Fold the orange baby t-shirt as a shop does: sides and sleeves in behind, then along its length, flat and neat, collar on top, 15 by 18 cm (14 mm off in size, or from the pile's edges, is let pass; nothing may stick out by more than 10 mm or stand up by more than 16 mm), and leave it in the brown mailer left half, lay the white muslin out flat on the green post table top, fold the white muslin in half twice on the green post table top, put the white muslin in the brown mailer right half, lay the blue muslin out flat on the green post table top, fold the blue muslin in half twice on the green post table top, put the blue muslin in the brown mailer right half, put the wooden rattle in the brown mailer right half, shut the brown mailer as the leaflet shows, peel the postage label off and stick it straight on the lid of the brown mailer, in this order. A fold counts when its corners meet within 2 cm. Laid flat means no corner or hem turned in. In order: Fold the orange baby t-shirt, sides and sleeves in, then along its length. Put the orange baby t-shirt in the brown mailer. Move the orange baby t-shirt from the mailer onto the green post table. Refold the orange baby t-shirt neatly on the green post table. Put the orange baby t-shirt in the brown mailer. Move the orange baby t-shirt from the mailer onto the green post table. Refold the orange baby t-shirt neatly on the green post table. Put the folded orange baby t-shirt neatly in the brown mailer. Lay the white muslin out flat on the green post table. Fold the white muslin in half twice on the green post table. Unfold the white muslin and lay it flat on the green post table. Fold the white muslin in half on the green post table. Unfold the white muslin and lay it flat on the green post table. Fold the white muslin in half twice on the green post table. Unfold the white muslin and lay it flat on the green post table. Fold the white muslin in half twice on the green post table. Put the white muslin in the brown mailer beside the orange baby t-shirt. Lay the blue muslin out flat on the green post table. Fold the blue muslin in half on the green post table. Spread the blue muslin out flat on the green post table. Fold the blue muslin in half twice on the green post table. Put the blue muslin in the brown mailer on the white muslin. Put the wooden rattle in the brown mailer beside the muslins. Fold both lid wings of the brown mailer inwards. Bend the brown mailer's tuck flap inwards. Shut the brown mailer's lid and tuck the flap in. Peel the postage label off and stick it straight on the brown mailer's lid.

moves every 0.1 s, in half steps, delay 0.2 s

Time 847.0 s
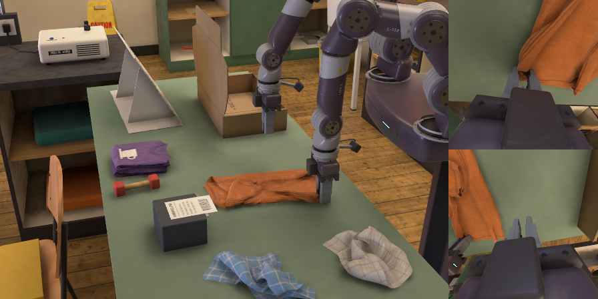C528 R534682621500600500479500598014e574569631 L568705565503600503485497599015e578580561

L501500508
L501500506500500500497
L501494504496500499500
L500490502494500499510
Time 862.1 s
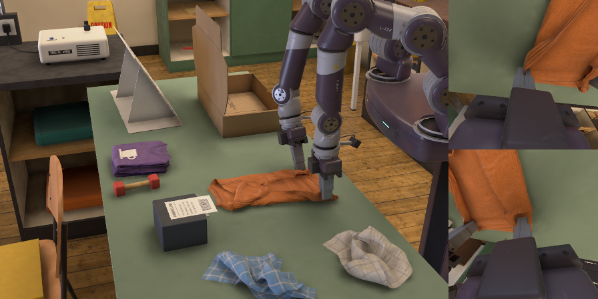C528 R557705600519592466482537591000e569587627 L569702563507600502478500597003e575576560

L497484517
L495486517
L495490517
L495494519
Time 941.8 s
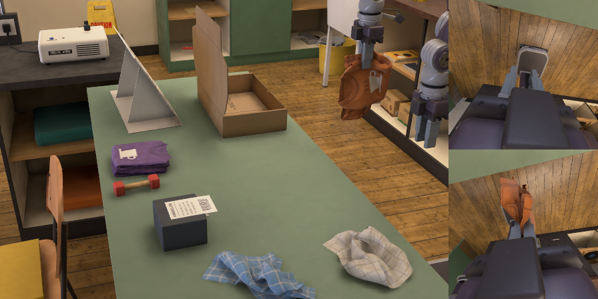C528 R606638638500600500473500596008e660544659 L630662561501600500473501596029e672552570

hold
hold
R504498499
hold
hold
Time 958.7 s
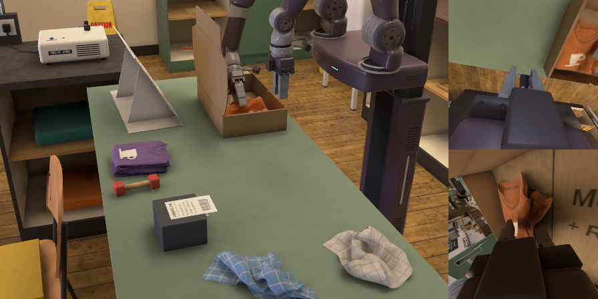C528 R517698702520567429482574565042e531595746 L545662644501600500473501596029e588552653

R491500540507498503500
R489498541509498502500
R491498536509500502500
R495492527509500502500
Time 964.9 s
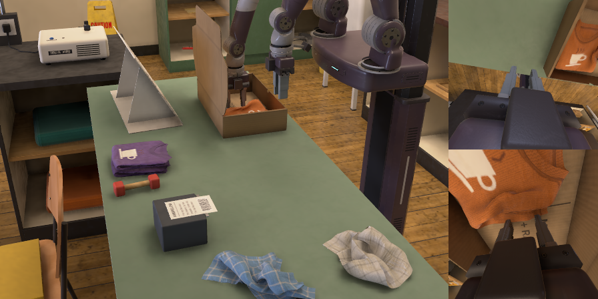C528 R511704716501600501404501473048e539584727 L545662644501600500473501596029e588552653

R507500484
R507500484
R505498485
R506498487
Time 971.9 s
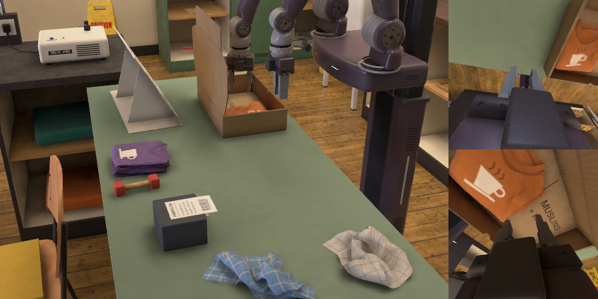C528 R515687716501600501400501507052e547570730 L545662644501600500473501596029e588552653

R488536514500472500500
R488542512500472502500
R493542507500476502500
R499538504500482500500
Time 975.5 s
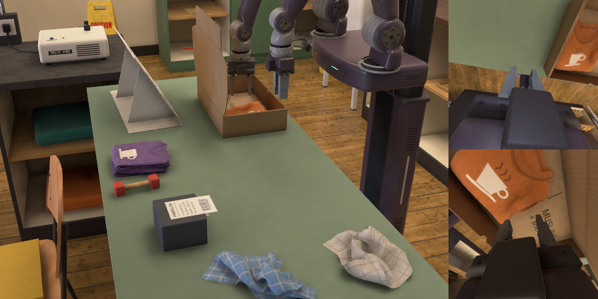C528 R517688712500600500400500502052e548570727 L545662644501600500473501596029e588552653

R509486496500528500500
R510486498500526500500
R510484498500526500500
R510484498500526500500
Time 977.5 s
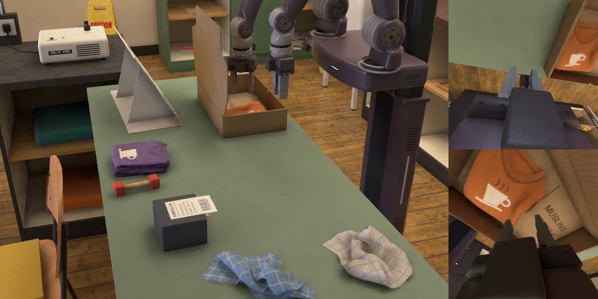C528 R517685708501600501402501519049e549569725 L545662644501600500473501596029e588552653

R486512492498472500500
R486512492500470502497
R486512492500470502500
R488512492500472500500
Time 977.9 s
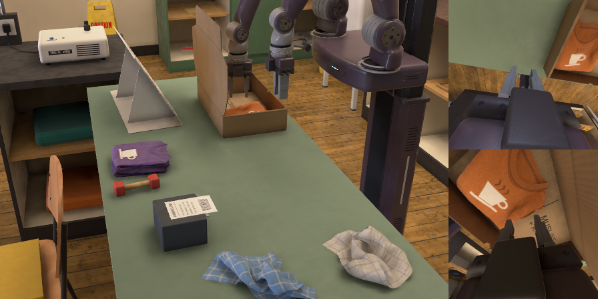C528 R513689706501600501400501496044e546573723 L545662644501600500473501596029e588552653

R486512492498472500500
R489516494498474500500
R493534497500484500497
R500552500500496502497
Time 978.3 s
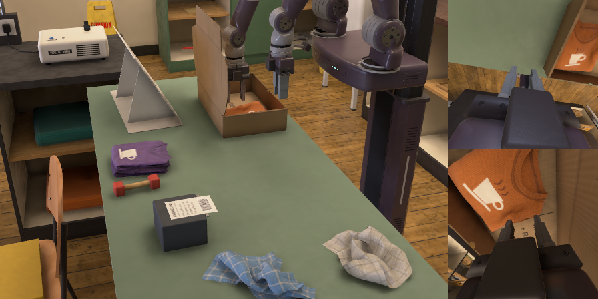C528 R510692704501600500403501475044e544577722 L545662644501600500473501596029e588552653

R502550502
R502536502
R502518502
R502500502
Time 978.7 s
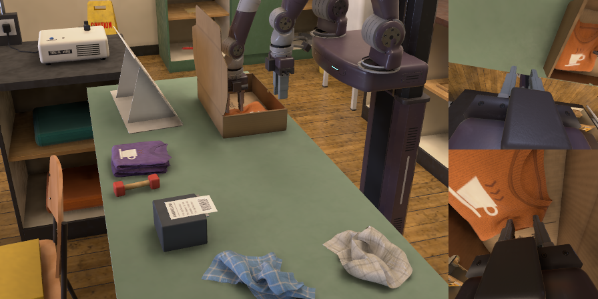C528 R510702704501600501404501473041e540585720 L545662644501600500473501596029e588552653

R502466502
R507438503
R533450512
R563476523
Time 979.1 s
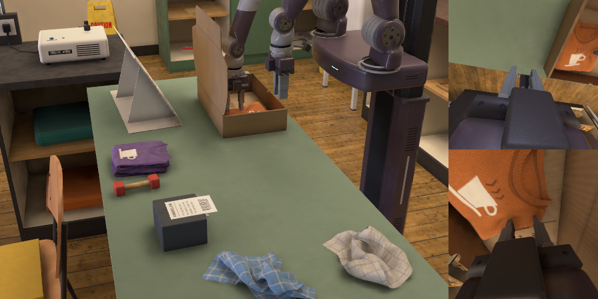C528 R510696704500600501404500473041e543580721 L545662644501600500473501596029e588552653

R574488527
R570494527
R544522518
R516548507
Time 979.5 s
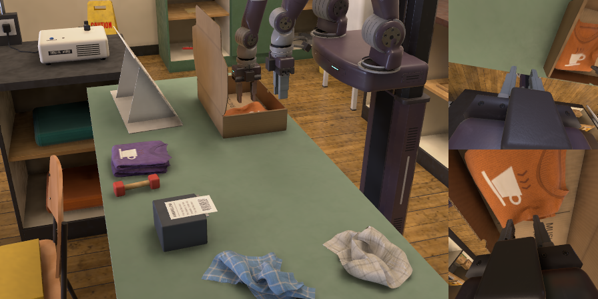C528 R524693709499600500404500473041e549572723 L545662644501600500473501596029e588552653

R502550502
R500536500
R502518500
R504498501
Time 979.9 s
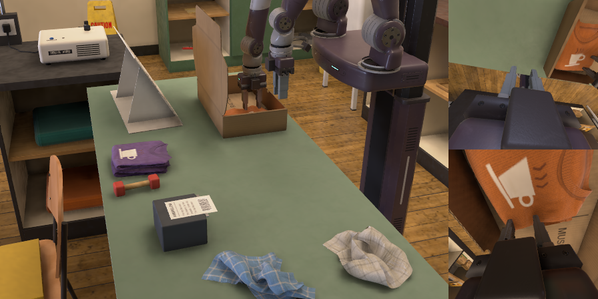C528 R526703710500600501404501473041e546580721 L545662643501600500473501596029e588552653

R504466501
R502442502
R504454499500512500500
R508478499500524500500
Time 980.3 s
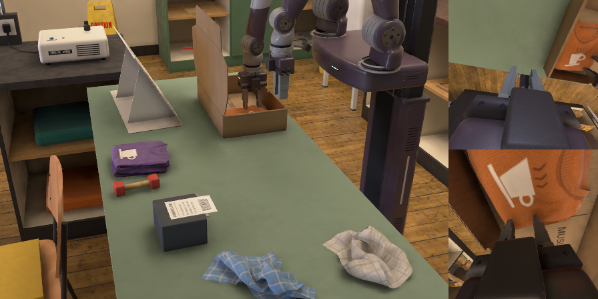C528 R526697710500600501404500473041e548575722 L545662644501600500473501596029e588552653

R510490500500528500500
R510492500500530498500
R510494498500530500500
R512494498500528500500
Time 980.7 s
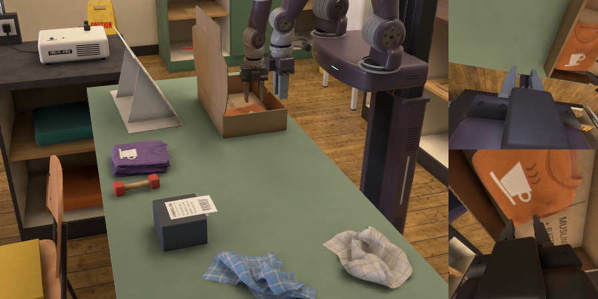C528 R528694710500600500400500493041e550572723 L545662644501600500473501596029e588552653

R512492500500528500500
R510492500500528500500
R510494498500528500500
R510494498500528500500
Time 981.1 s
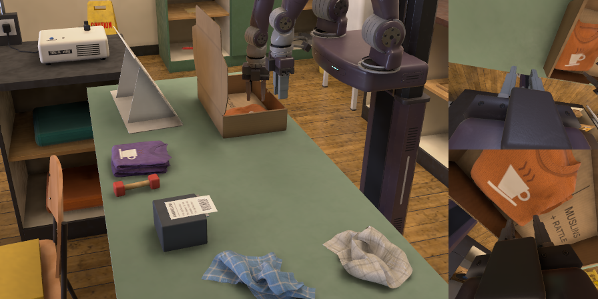C528 R530692709500600500401500516041e552570723 L545662644501600500473501596029e588552653

R510494500500528500500
R512494500500528500500
R512494498500530500500
R510494498500530500500
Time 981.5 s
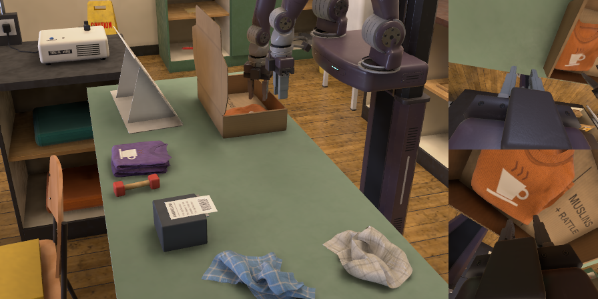C528 R532691709500600500407500537041e554569722 L545662644501600500473501596029e588552653

R506496499502528500500
R504500499502526500500
R502502500500516500500
R502500502
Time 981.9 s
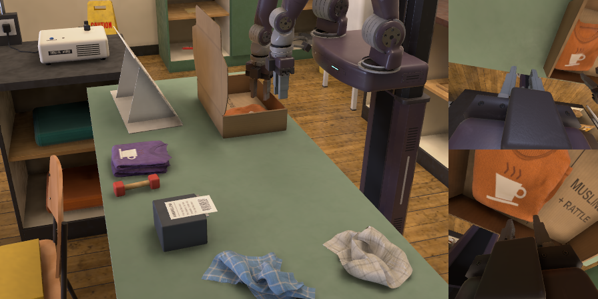C528 R533691708501600501418500557041e554569722 L545662644501600500473501596029e588552653

hold
hold
R502500500500512500500
R504502497500524500500
R504504497500528500500
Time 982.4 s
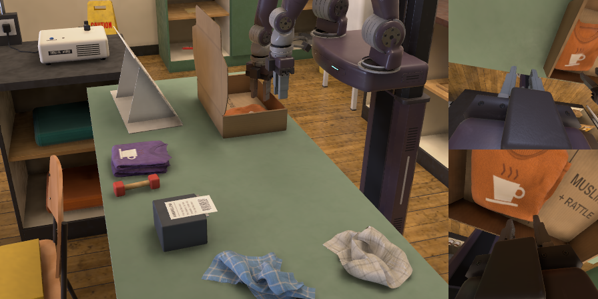C528 R534691708501600501420500560041e554569722 L545662644501600500473501596029e588552653

R504504497500530502500
R504502499500530502500
R504502499500528500500
R504502499500528500500
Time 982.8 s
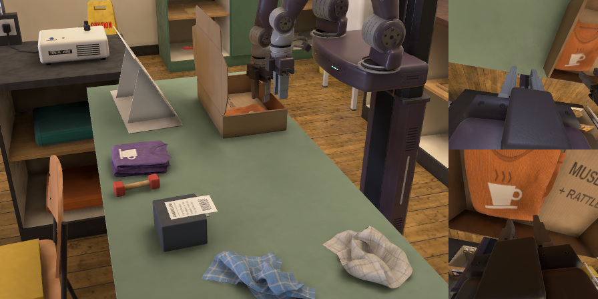C528 R534692707500600501435500576041e554570721 L545662644501600500473501596029e588552653

R504502499500528500500
R504502499500528500500
R504504499500528500500
R504504499500528500500
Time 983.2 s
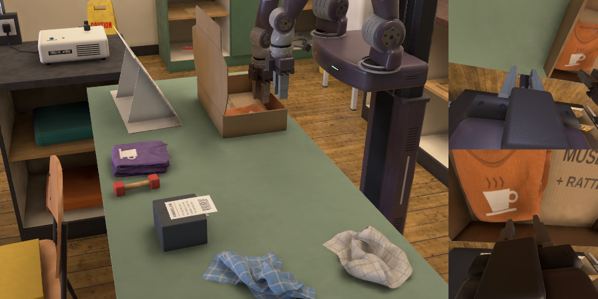C528 R534693707501600501453500588041e554570720 L545662644501600500473501596029e588552653

R504506499500526500500
R502526500500516500500
R502544500
R502544500
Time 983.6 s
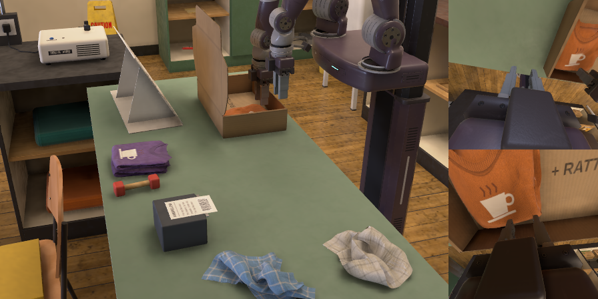C528 R535695707501600501472500596041e553573719 L545662644501600500473501596029e588552653

R502532502
R502516502
R502498502
R502470502
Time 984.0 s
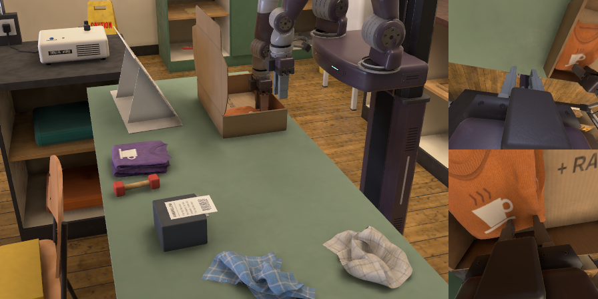C528 R535704707501600501473500596041e550579717 L545662643501600500473501596029e588552653

R503446495
R512456467
R525478438
R530488423
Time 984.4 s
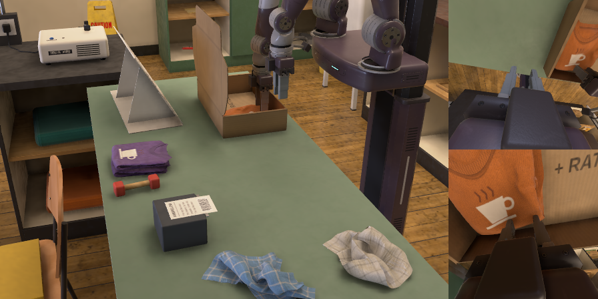C528 R535696705501600500473500596041e554573717 L545662644501600500473501596029e588552653

R531494427500500500500
R518518456
R508542486
R502544502
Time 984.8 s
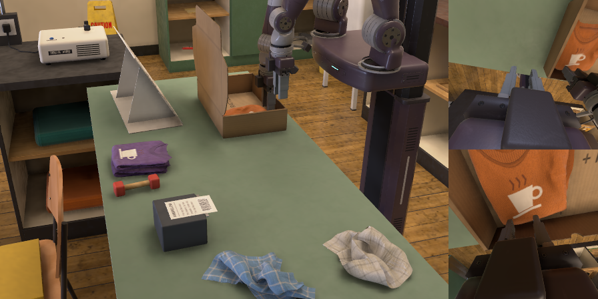C528 R541695690500600501473499596041e559575708 L545662643501600500473501596029e588552653

R500534502
R502518502
R504500501
R503472504
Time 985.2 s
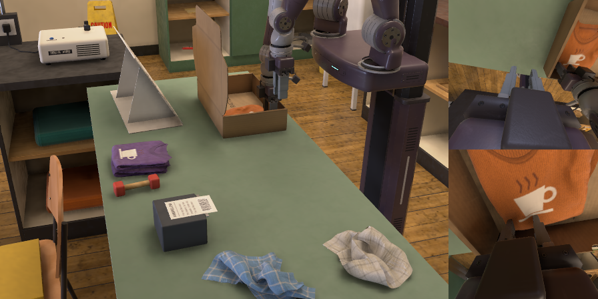C528 R541704689501600501473500596041e557580706 L545662644501600500473501596029e588552653

R500448502
R500456500500494500500
R498478498500490500500
R496488499500484500500
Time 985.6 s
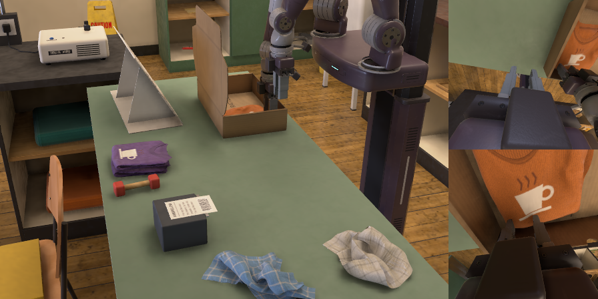C528 R541696689500600500472500596041e559574709 L545662643501600500473501596029e588552653

R494488499500480500500
R493486497500476500500
R493484497500474500500
R493484497500474500500
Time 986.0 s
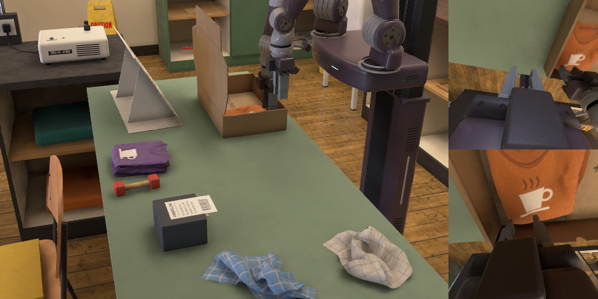C528 R540694689500600500460500591041e560573710 L545662643501600500473501596029e588552653

R491482496500474500500
R491482496500474500500
R489482496500472500503
R487482498500472500500
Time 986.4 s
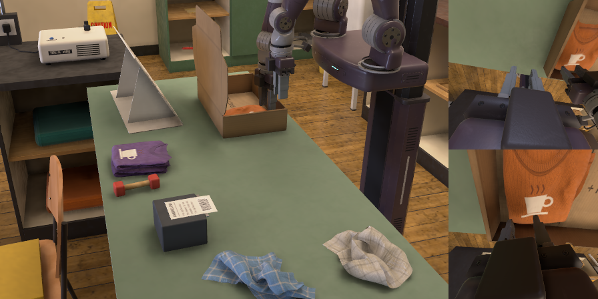C528 R538690687500600500442500581041e560571711 L545662643501600500473501596029e588552653

R486480499500474500505
R481480506500474500500
R474478511500474500503
R472478515500476500500
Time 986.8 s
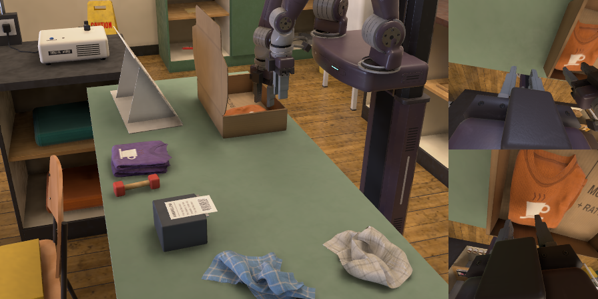C528 R535686687500600500426500567047e560569712 L545662643501600500473501596029e588552653

R472480515500478500500
R478484512500484500500
R485488509500488500500
R493492505
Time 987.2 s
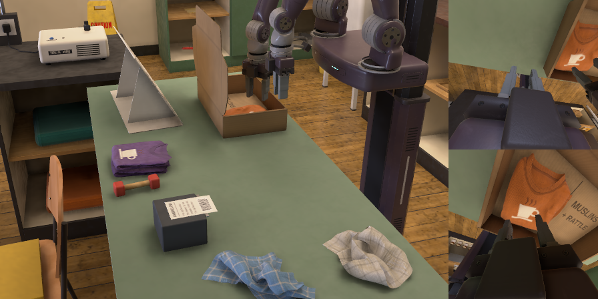C528 R528682690501600500415500552050e558567716 L545662644501600500473501596029e588552653

hold
hold
hold
R496502511500492500503
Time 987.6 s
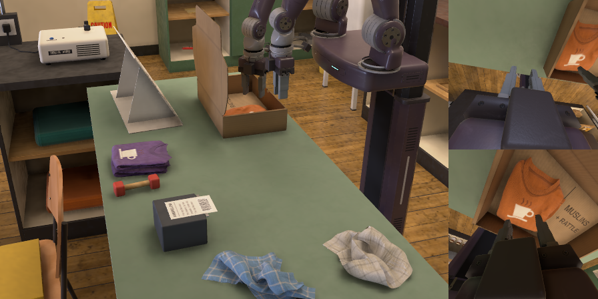C528 R527681691501600500413500549050e557567716 L545662643501600500473501596029e588552653

R492504522500486500505
R488506533500482500500
R483508540500476500500
R478508547500472500500
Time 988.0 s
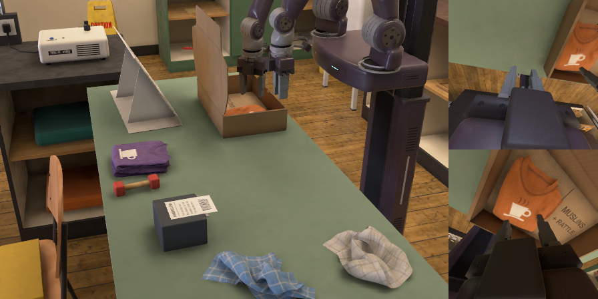C528 R525682695501600501409500541055e556567718 L545662643501600500473501596029e588552653

R477510549500468500504
R479512549500468500500
R480512546500468500500
R481516540500468502500
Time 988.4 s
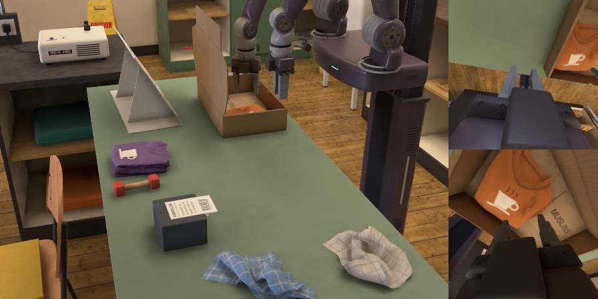C528 R520684705501600500402501518059e551568724 L545662644501600500473501596029e588552653

R480520536500468502500
R482524536500468500500
R482528534500468500503
R487532527500468502500
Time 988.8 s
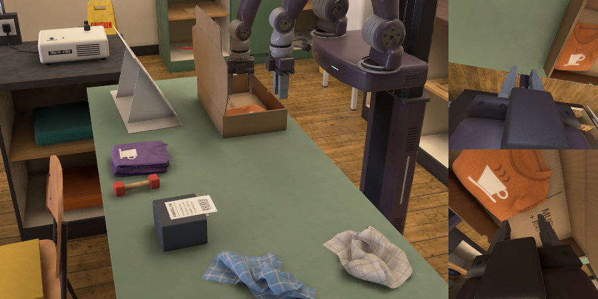C528 R515689714501600500400501493059e546572728 L545662644501600500473501596029e588552653

R493538518500472502500
R497542507500482500500
R500544502
R502538500
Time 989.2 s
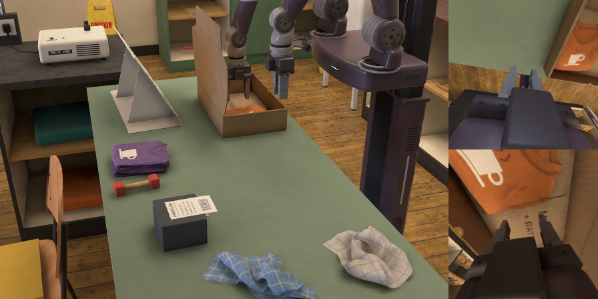C528 R513698718501600501404501473062e541578729 L545662644501600500473501596029e588552653

R504530499
R505516495
R506502487
R505498485
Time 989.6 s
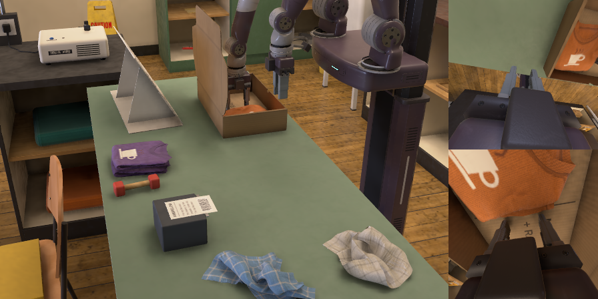C528 R513705717501600501404501473062e539584727 L545662644501600500473501596029e588552653

R505498485
R505498485
R505498485
R508498486
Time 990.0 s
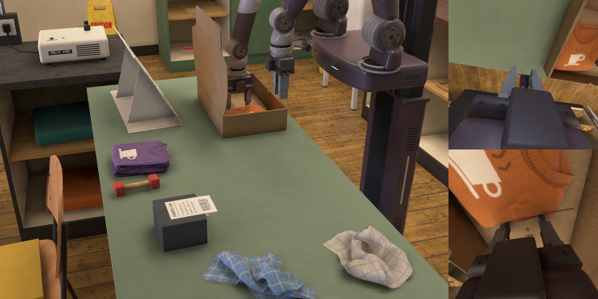C528 R514705714501600501404501473062e540584725 L545662644501600500473501596029e588552653

R508500486
R505500485
R505498485
R505498485
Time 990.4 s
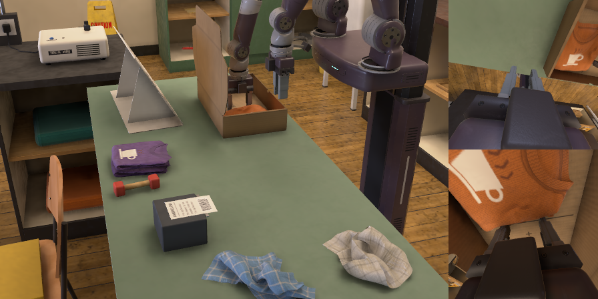C528 R515705710501600501404501473062e540584723 L545662644501600500473501596029e588552653

R506498487
R505498493
R504498497
hold
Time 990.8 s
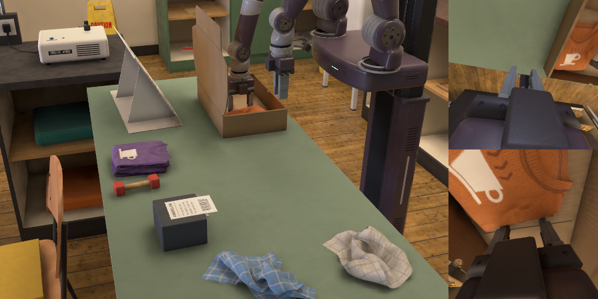C528 R516705707501600501404501473062e541584721 L545662644501600500473501596029e588552653

hold
R502498500
R503498495
R503498493
R503498495
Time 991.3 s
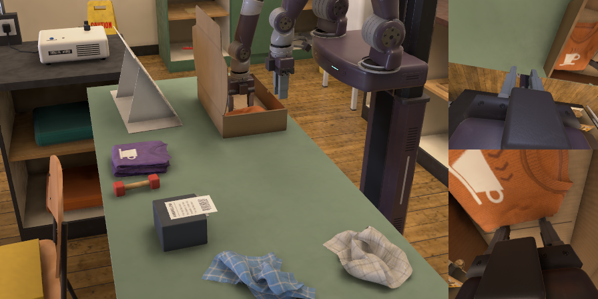C528 R516705707501600501404501473062e541584720 L545662644501600500473501596029e588552653

hold
hold
R501494506
R498486511
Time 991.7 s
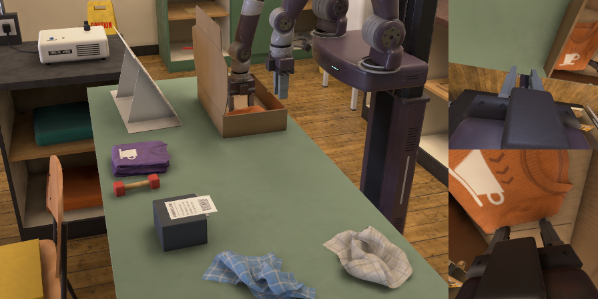C528 R516705706501600501404501473062e542584720 L545662644501600500473501596029e588552653

R498474513
R498462513
R500444508
R503436504
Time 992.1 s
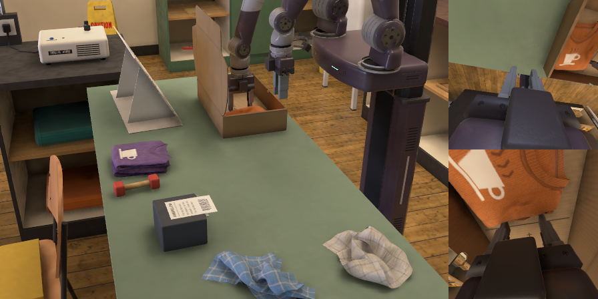C528 R515699708501600500404501473062e543580723 L545662644501600500473501596029e588552653

R506452499500506500500
R505476493500514500504
R506482491500520500500
R510478488500524500504
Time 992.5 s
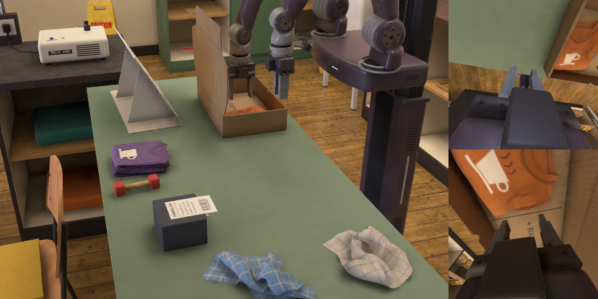C528 R516689708500600500402500478067e547572724 L545662644501600500473501596029e588552653

R512474486502528500500
R513472485502530500503
R513472483500532500500
R513474485500532500504
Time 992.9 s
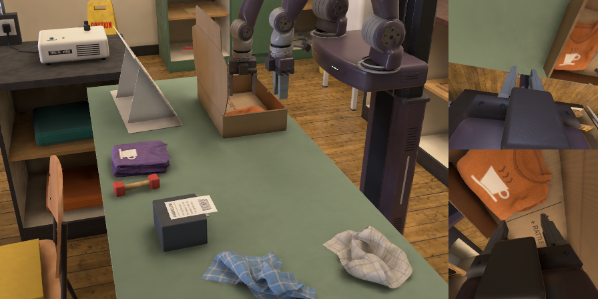C528 R518684705500600501400500499074e551569724 L545662644501600500473501596029e588552653

R512476486500532500500
R512480486500532500503
R513486485500532500500
R512488486500532500500
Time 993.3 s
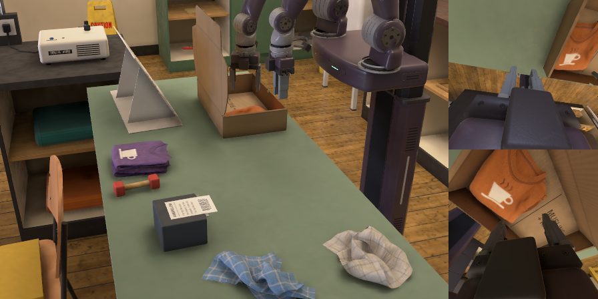C528 R521679701500600501403500524081e554565723 L545662644501600500473501596029e588552653

R512490488500532500500
R512494490500532500503
R512496490500530500500
R510496488500530500500
